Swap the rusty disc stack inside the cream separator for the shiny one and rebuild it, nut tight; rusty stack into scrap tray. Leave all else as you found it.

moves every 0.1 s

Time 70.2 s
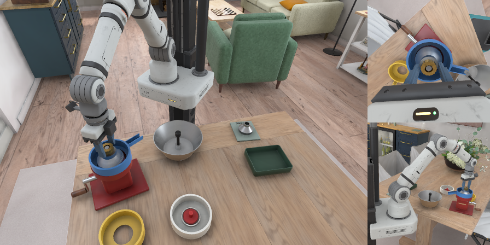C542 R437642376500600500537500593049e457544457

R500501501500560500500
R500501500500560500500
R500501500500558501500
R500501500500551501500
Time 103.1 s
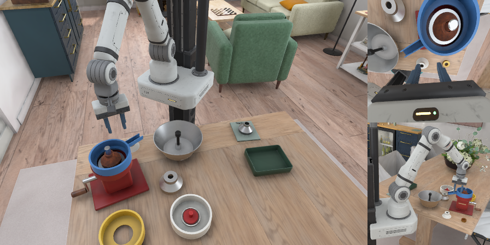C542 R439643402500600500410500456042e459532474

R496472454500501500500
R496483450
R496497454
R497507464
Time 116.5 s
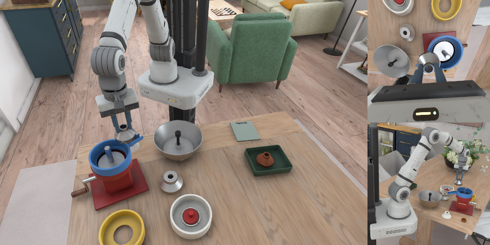C542 R449626382500600500410500456027e464535468

R461503479
R473507486
R487506493
R496503498
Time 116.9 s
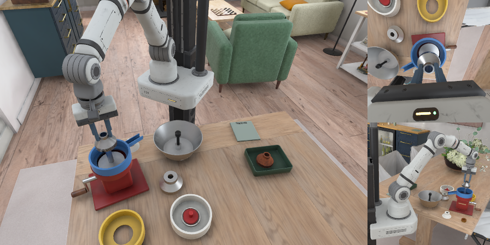C542 R437628376500600500410500456027e458540461

hold
hold
hold
R501508500
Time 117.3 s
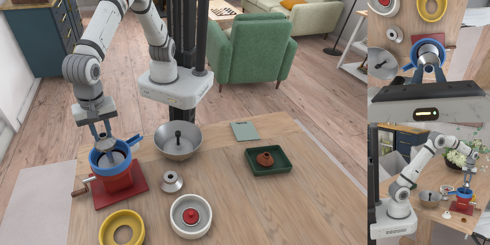C542 R437628376499600500410499456027e458540461

R501516500500500499500
R501523500
R500526500
R500527501
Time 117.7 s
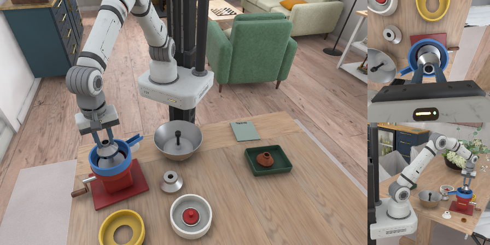C542 R437635375500600500410500456027e458542459

R500527500
R500526501
R500524501
R500518500
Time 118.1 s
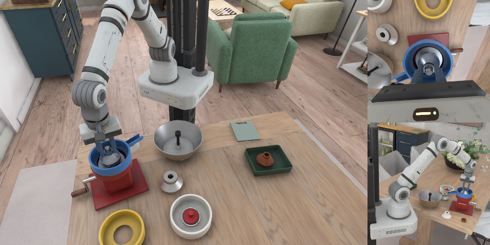C542 R437647375500600500410500456027e457545456

R500513500
hold
hold
R500500500500500500500
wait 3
R500501500500500500510
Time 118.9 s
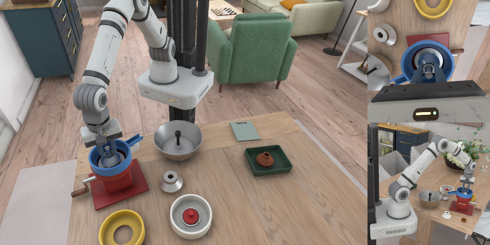C542 R437648375500600500410500456027e457546455

R500501500500500500509
hold
hold
hold
R500493501
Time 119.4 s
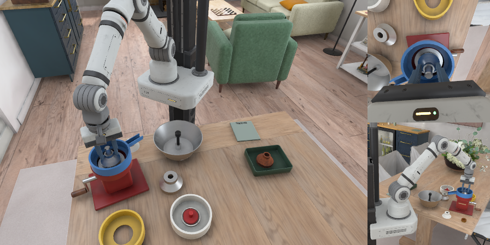C542 R437648375500600500410500456036e456546455

R500483501
R501473502
R501470504
R501475515
